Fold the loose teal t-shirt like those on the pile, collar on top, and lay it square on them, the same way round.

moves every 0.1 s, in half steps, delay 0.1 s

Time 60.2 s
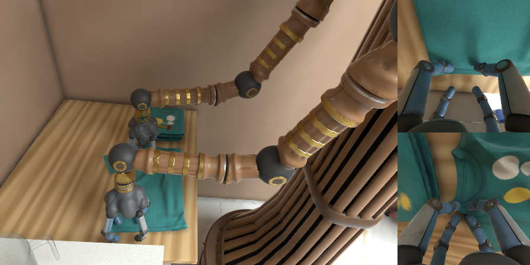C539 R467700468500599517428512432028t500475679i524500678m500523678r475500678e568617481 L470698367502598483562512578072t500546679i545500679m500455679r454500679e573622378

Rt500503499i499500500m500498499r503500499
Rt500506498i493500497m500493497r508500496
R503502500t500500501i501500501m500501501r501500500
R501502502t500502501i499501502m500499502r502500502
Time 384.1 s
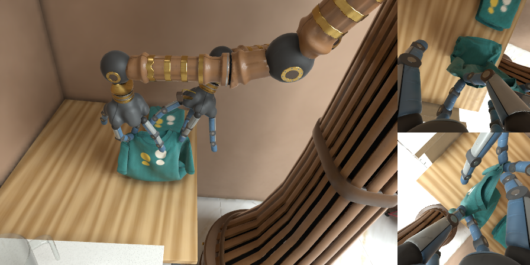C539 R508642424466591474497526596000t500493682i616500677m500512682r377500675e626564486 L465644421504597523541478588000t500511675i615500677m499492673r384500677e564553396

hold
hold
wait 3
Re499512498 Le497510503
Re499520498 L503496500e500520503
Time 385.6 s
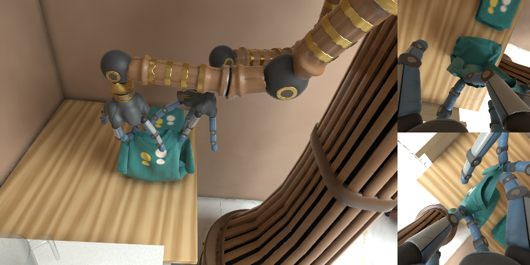C539 R508642424466590474497526596000t500493682i616500677m500512682r377500675e627579486 L465643421504597523541478588000t500511675i615500677m499492673r384500677e566568397

Re495542497 Le495536507
Re493542495 Le494536508
Re492542497 Le494536508
Re490542495 Le494536508
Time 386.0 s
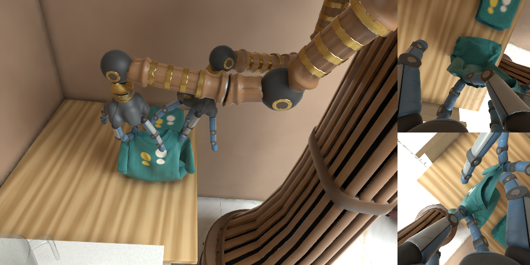C539 R508642424466590474497526596000t500493682i616500677m500512682r377500675e626588486 L465643421504597523541478588000t500511675i615500677m499492673r384500677e567577398

R502500499e490542495 Le492534509
Re490542495 Le492534509
Re490538495 L503500500e492530509
R502500499e490532495 Le491524508
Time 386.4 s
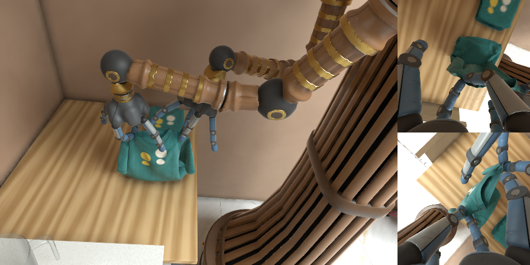C539 R508642424466590474496526596000t500493682i616500677m500512682r377500675e625597485 L465644421504597523541478588000t500511675i615500677m499492673r384500677e566585399

Re490526495 Le491518508
Re492520497 Le492514507
hold
L502500499
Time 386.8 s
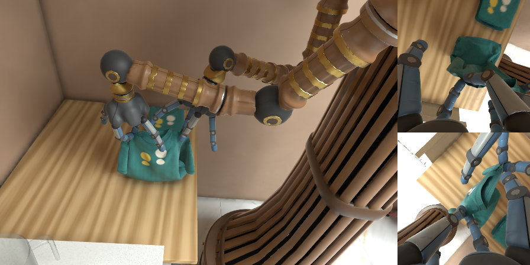C539 R508642424466590474497526596000t500493682i616500677m500512682r377500675e624601485 L465643421504597523541478588000t500511675i615500677m499492673r384500677e566589400

Re496506498 Le494502502
hold
hold
hold
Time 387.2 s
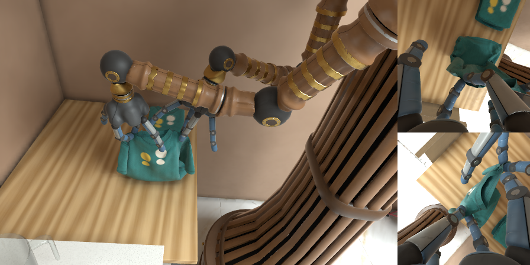C539 R508642424466590474497526596000t500493682i616500677m500512682r377500675e624602485 L465644421504597523541478588000t500511675i615500677m499492673r384500677e566589400

hold
hold
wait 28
R502508490499500498500 L502506490498500501500
R501514483497500500500 L501514483497498500500
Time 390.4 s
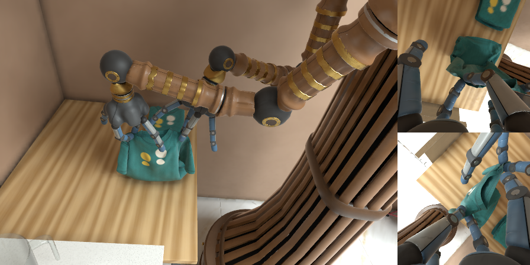C539 R508643423467591474497527596000t500493682i616500677m500512682r377500675e624602485 L465644421504597522542478588000t500511675i615500677m499492673r384500677e566589400

R500518479497502500500 L500518479497498500500
R500520479496502498500 L500518476496498501500
R500522476494500500500 L500520473496498501500
R500524473494500500500 L500522473496498501500
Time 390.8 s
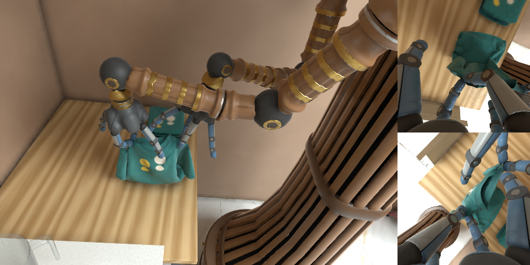C539 R507647419467590471498530595000t500493682i616500677m500512682r377500675e623602484 L464649416504598520540481590000t500511675i615500677m499492673r384500677e566590397

R502524472494502500500 L502524472494498502500
R502526472493502498500 L502526469493498501500
R502528469493500498500 L504528468493498501500
R501530467493500498500 L501528467494498502500
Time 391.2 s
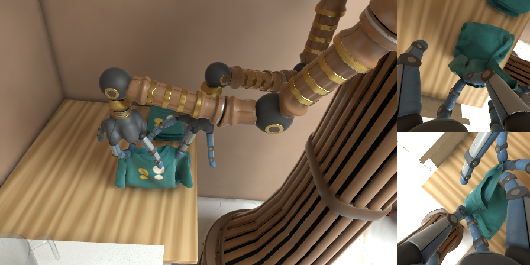C539 R507653412468589467499534594000t500493682i616500677m500512682r377500675e621602483 L464655409503599515539485591000t500511675i615500677m499492673r384500677e567592395

R501530467493502498500 L501528465494498502500
R502530466493502498500 L504530465493496501500
R504530465493502498500 L504532465493496501500
R502530466493502498500 L502530466493498501500
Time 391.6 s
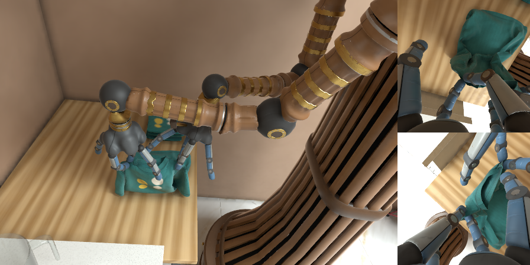C539 R507660404469588464501539592000t500493682i616500677m500512682r377500675e619602482 L464662401502599510537490592000t500511675i615500677m500492673r384500677e568593391

R502532466493502498500 L502530463493498501500
R502532463493500498500 L502532463491496502500
R502532463492500499500 L504532462491496502500
R502532463492502499500 L505532463491496502500
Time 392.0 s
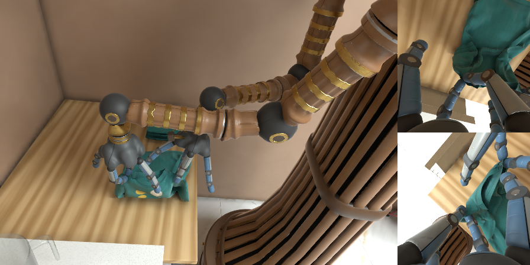C539 R507668396470586459502543590000t500493682i616500677m500512682r377500675e616603480 L464669393501600505535495594000t500511675i615500677m500492673r384500677e568594388

R507534465493502498500 L505532463490494501500
R507534465495500497500 L507532465489494502500
R507532465493500498500 L508532466489494502500
R507532465493500498500 L508532464487494501500
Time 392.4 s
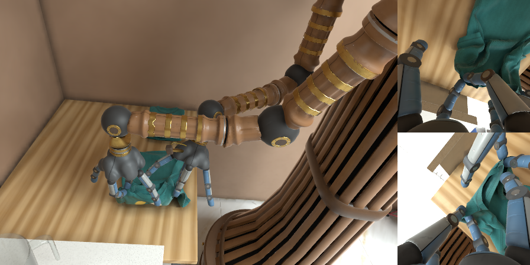C539 R507675388472585455504548588000t500493682i616500677m500512682r377500675e613603478 L465677385500600497531503595000t500511675i615500677m500492673r384500677e569595386

R511532467493500498500 L509532465490494501500
R509530468493500498500 L508530466490494501500
R509528468493502498500 L509528468490494501500
R508526469493502498500 L506524471489494502500
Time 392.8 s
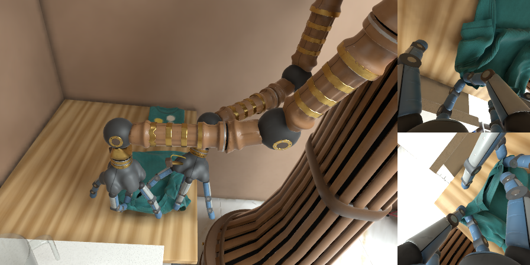C539 R509682381473583451506552585000t500493682i616500677m500512682r377500675e610603476 L466684377501599489526510596000t500511675i615500677m500492673r384500677e569595384

R506524471495500497500 L506522471490496501500
R503522473496500498500 L503520473490496501500
R502520475496500501500 L503520476490498501500
R503518476 L504518478493500501500
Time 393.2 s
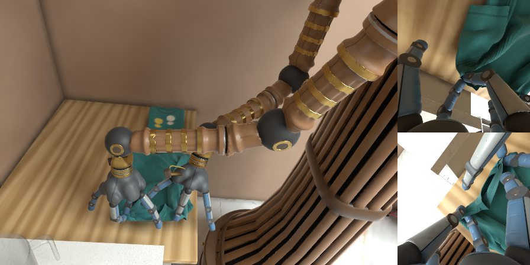C539 R509688374474582449506555584000t500493682i616500677m500512682r377500675e606602474 L467689371501598482523517596000t500511675i615500677m500492673r384500677e568595383

R504514478497500500500 L504516478493500501500
R504514480497500500500 L503514479493500501500
R503512482 L501510483493500501500
R504512483497500500500 L502510485494500500500e489494509
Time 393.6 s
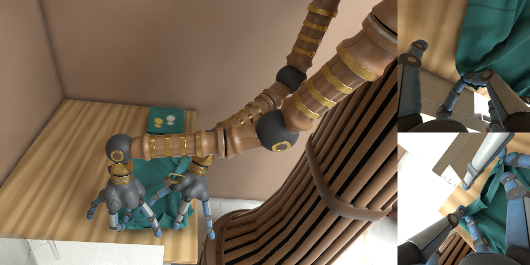C539 R510691369474581447507556583000t500493682i616500677m500512682r377500675e603602471 L467693366501597477523522595000t500511675i615500677m500492673r384500677e567595383

R502508485 L502508485494500500500
R502508487 L504508489496500501500
hold
L503500497
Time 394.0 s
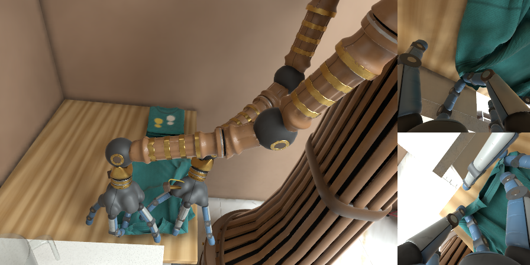C539 R510693367474580447507557582000t500493682i616500677m500512682r377500675e601602470 L467695363501597475523525594000t500511675i615500677m500492673r384500677e566595383

hold
hold
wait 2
R502498499
R500500497
